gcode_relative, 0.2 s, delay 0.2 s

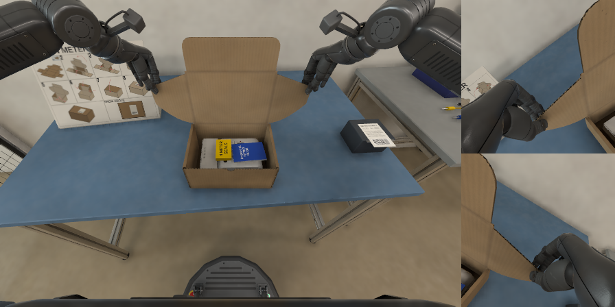R 547 -220 1112, -1 17 -98, 100 9 0, 0, tips 15 40 125, 21 56 126, 4 55 125, -13 51 122, -28 53 110. L 549 214 1113, -1 -18 -98, -100 9 0, 0, tips 15 -37 125, 21 -53 126, 4 -52 126, -13 -51 122, -28 -52 110. Base. Head 0 50. Camera 83 0 1395, 62 0 -78, 0 -100 0

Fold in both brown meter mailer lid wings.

T1 G91 G1 X-10.2 Y2.7 Z0.2 A0.0 B0.1 C-3.5 S0.0
T1 M100 (index) -0.8 -1.0 0.7
T1 M100 (middle) 0.7 -0.6 -0.9
T1 M100 (little) -0.1 -1.5 0.1
T2 G91 G1 X-10.2 Y-2.1 Z-0.6 A0.0 B0.1 C3.5 S0.0
T2 M100 (thumb) 0.1 -2.5 -0.5
T2 M100 (index) -0.4 2.3 -0.4
T2 M100 (middle) -0.1 2.1 -0.1
